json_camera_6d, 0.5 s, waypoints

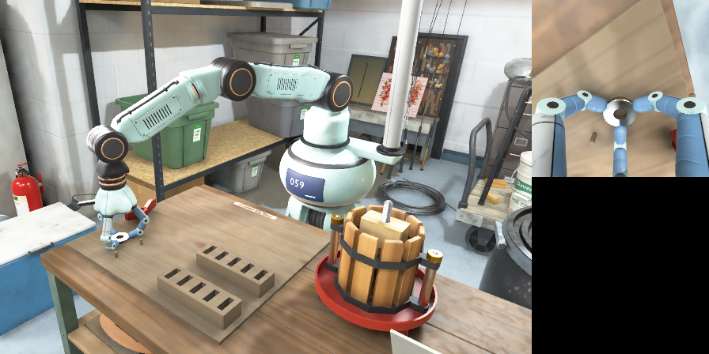R -361 157 973, -3 92 39, 10 -39 92, 38, tips 0 -28 132, 23 13 131, -23 13 131. Base. Camera 549, 4 -92 -39
{"arm": {"position": [-0.361, 0.157, 0.973], "rotation": [-0.994, -0.069, 0.082, 0.102, -0.389, 0.915], "gripper": 0.038, "thumb": [0.000, -0.028, 0.132], "index": [0.023, 0.013, 0.131], "middle": [-0.023, 0.013, 0.131]}, "base": [0.000, 0.000, 0.000]}

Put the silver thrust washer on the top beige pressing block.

{"arm": {"position": [-0.338, 0.119, 0.947], "rotation": [-0.994, -0.070, 0.081, 0.103, -0.397, 0.912], "gripper": 0.024, "thumb": [0.000, -0.025, 0.131], "index": [0.018, 0.010, 0.129], "middle": [-0.019, 0.011, 0.130]}, "base": [0.000, 0.000, 0.000]}
